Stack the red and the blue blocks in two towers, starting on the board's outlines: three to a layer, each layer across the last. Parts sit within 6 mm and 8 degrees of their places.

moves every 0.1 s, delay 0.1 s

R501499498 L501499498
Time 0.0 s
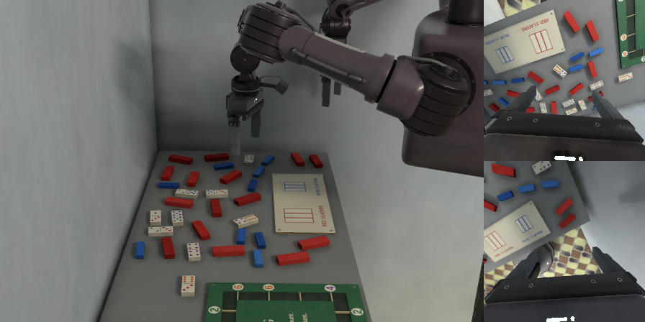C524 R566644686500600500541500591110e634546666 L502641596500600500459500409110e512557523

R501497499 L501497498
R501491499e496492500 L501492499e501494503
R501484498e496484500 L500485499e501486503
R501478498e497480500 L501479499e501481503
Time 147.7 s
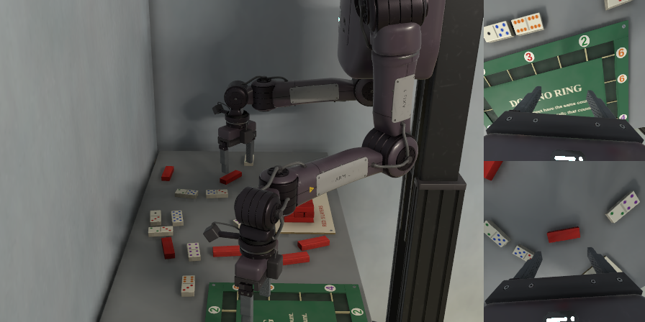C524 R495687662500600499568500573090e587623654 L506682491500600500536500593090e576623546

R493508510501495501500
R499502503
R500500501
hold
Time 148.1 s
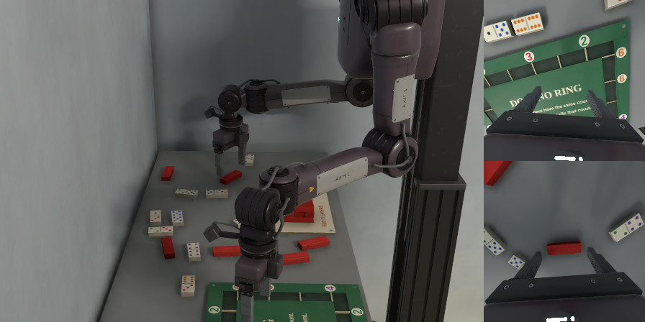C524 R492691666500600500563500578090e582623655 L506682491500600500536500593090e576623546

hold
hold
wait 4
R500503501
R500507500
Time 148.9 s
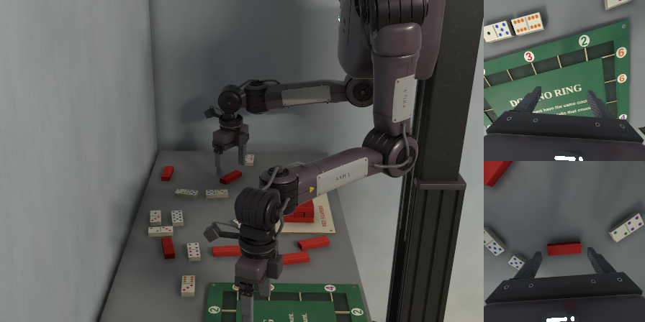C524 R492691666500600500563500578090e582623655 L506682491500600500536500593090e576623546

R501510500
R501512500
R501511501
R501508500500500500483
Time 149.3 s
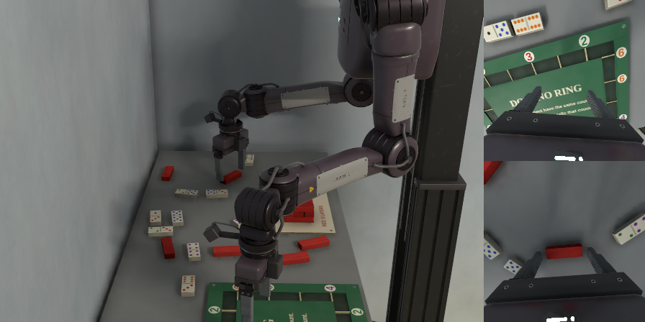C524 R492696666500600500563500578090e580623655 L506682491500600500536500593090e576623546

R501505500
R500502500500500500460
R501500500500500500460
R501499500499500501460
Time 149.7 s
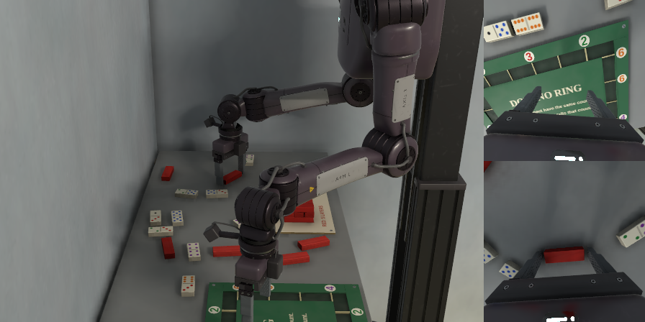C524 R492698666500600500563500577078e580624655 L506682491500600500536500593090e576623546

R501499500499500501460
R501499501500500500490
R501495501500500500490
R501490500500500500490
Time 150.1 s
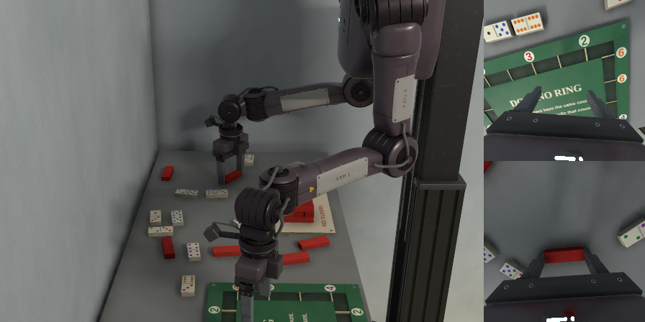C524 R492698666500600500563500577074e580623654 L506682491500600500536500593090e576623546

R504482496500498500500
R509475490500496500500
R517477480500493500500
R526484470500490500500
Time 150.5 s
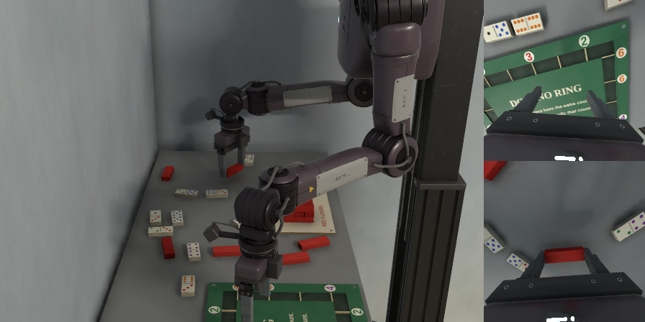C524 R494689662499600500560501580074e586623654 L506682491500600500536500593090e576623546

R531489463500488500500
R534491458500486500500
R535492457500486499500
R536493457499486499500
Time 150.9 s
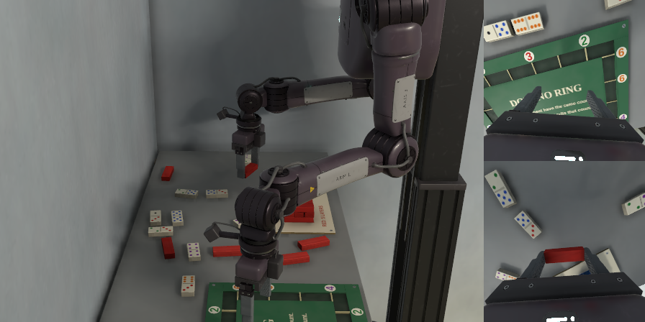C524 R508684645500600500543500590074e599619661 L506682491500600500536500593090e576623546

R535494457499485500500
R535494457500485500500
R535496457500486500500
R533498458499486500500
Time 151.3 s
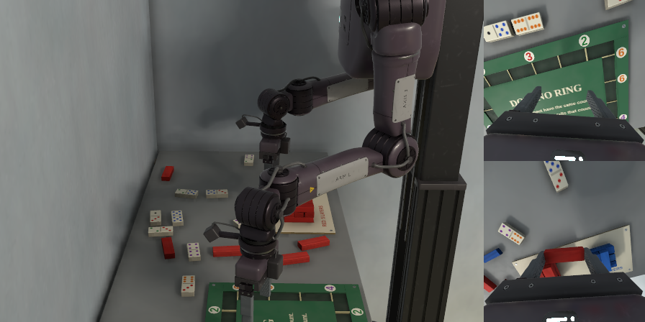C524 R524681625500600501521499598074e600617674 L506682491500600500536500593090e576623546

R529500464499488500500
R523501471499491500500
R514501482500494500500
R507500491500497500500
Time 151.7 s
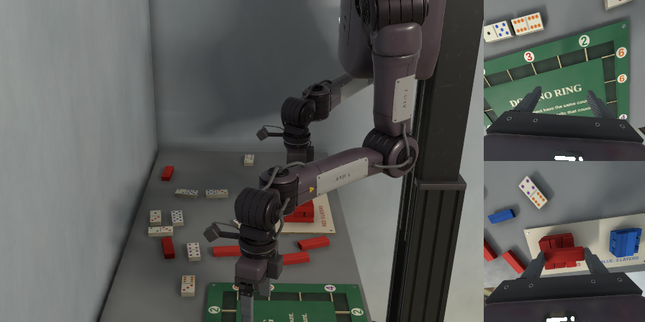C524 R536681610500600500505500600074e593617679 L506682491500600500536500593090e576624546

hold
R501499500
hold
hold
hold
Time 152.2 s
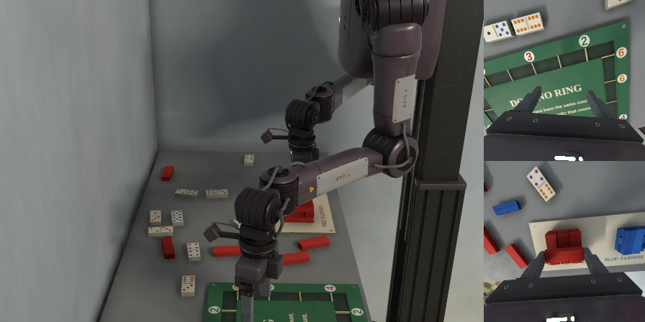C524 R536681609500600500503500600074e593617679 L506682491500600500536500593090e576623546

hold
R500500501
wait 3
R501502500
R501505500
R500507500
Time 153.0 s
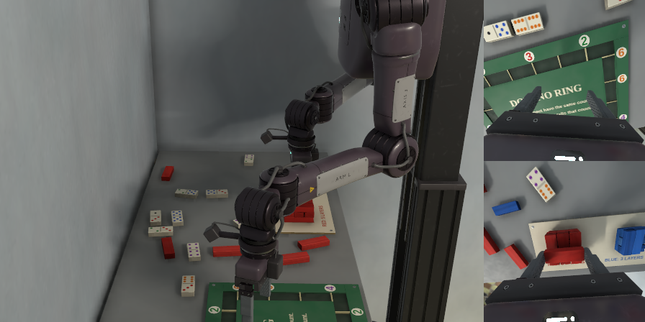C524 R536682609500600500503500600074e593617679 L506682491500600500536500593090e576623546

R500507501
R501505501
R501502500500500500516
R501500500
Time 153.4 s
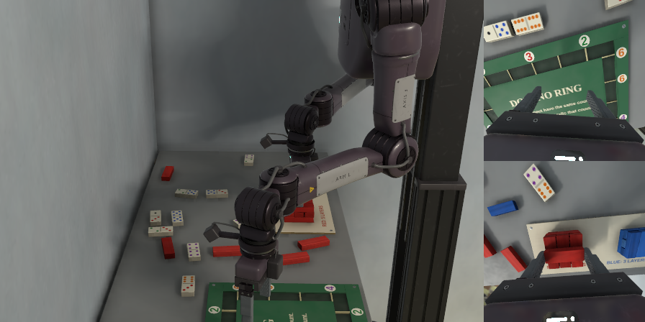C524 R536685609500600500503500600074e592618679 L506682491500600500536500593090e576623546

R501500501
R501500501
hold
hold
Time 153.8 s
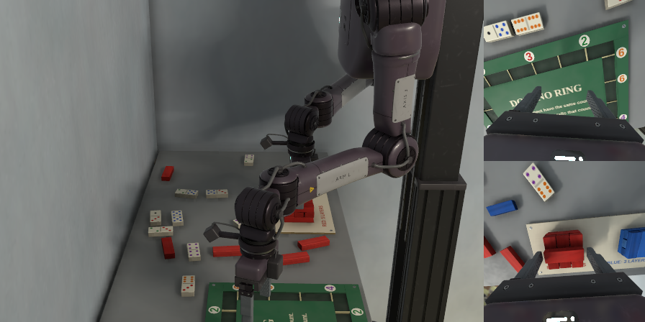C524 R536685609500600500503500600090e592618679 L506682491500600500536500593090e576623546

hold
R501497500
R501493501
R500488502
R497485503
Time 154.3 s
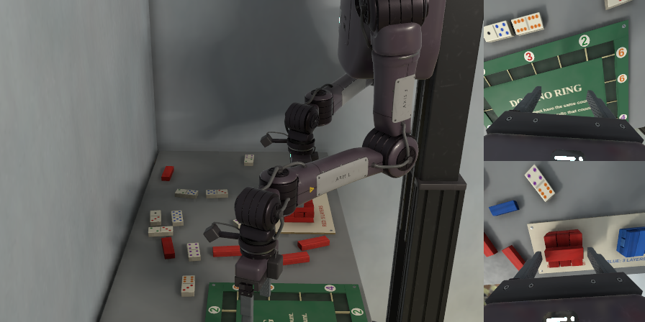C524 R536682609500600500503500600090e593617679 L506682491500600500536500593090e576623546

R487489509
R477494517
R465497525
R454499532500501500500
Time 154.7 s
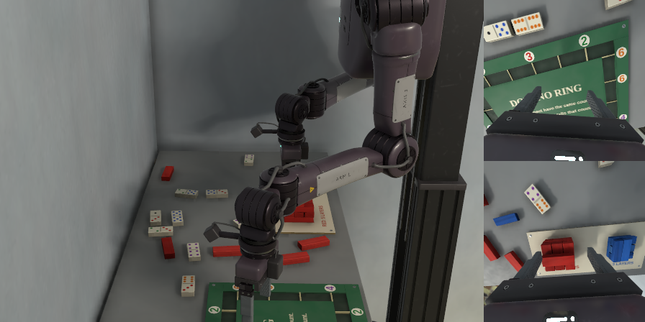C524 R526679616500600500503500600090e596618673 L506682491500600500536500593090e576623546

R450503536
R448505536500501500500
R447506536
R447507537
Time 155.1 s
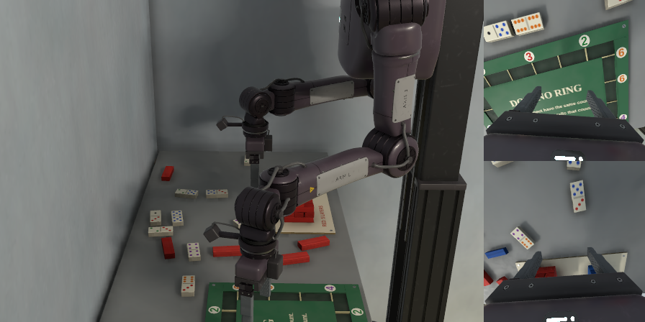C524 R503681632501600499505501600090e589622659 L506682491500600500536500593090e576624546

R447508537500501501500
R447508537
R448507537501501501500
R448507536501501501500
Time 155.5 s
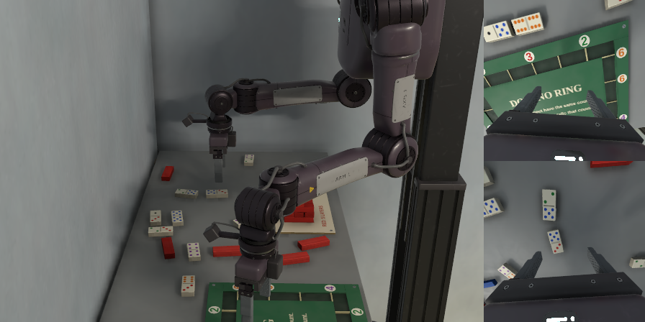C524 R482684647501600499506501600090e574624655 L506682491500600500536500593090e576623546

R447508537
R447508536500501501500
R450507535500502501500
R455506532
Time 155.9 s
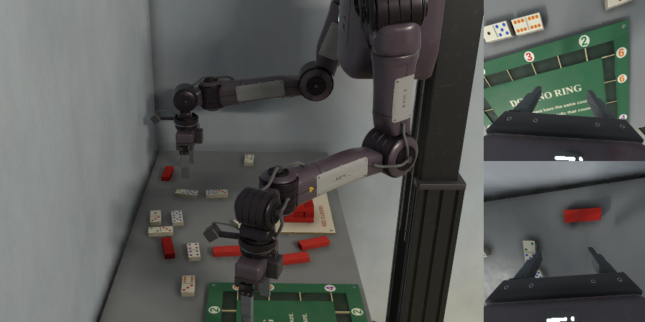C524 R456689665501600499508501600090e545618659 L506682491500600500536500593090e576623546

R466504525
R478502517
R490501509
hold
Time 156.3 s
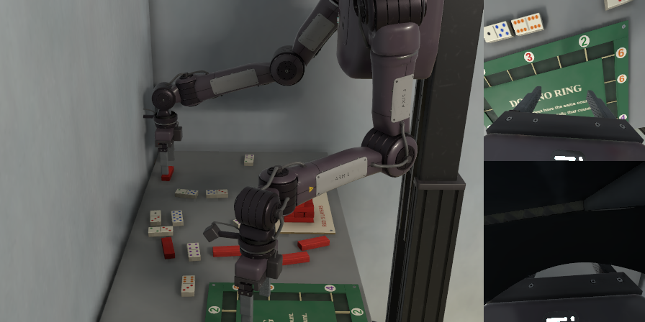C524 R445691672500600499508501600090e531610663 L506682491500600500536500593090e576623546

R501499501
hold
hold
hold
hold
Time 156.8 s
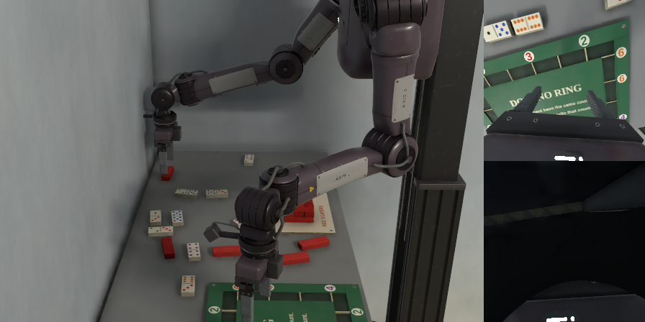C524 R445691673500600500508500600090e531610664 L506682491500600500536500593090e576623546

R502499500
R503498500
hold
hold
hold
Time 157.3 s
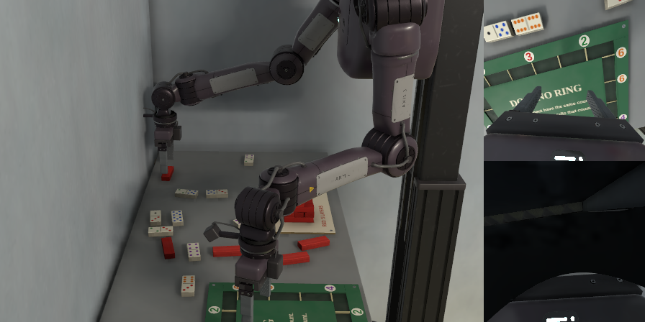C524 R445690673500600500508500600090e532610663 L506682491500600500536500593090e576623546

R501503500
R501507500
R501510500
R501511500
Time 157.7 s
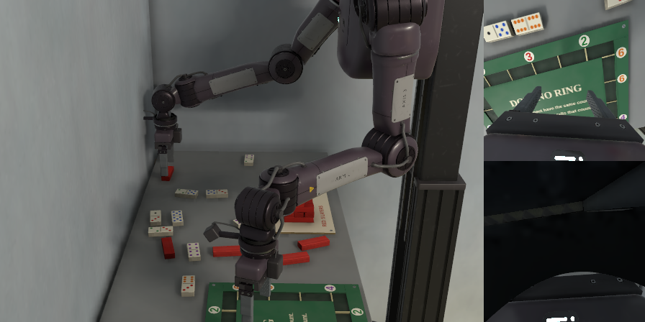C524 R445694673500600500508500600090e530609664 L506682491500600500536500593090e576623546

R501509500
R502507500500500500483
R501504500
R501501500500500500460
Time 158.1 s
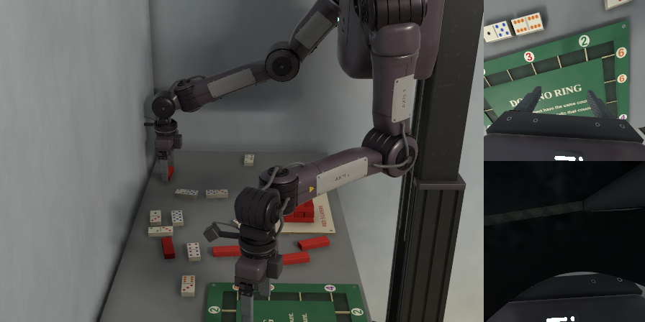C524 R445697673500600500508500600089e528608664 L506682491500600500536500593090e576623546

R501500500500500500460
R501499500500500500460
R502499500500500500490
R502499500500500500490
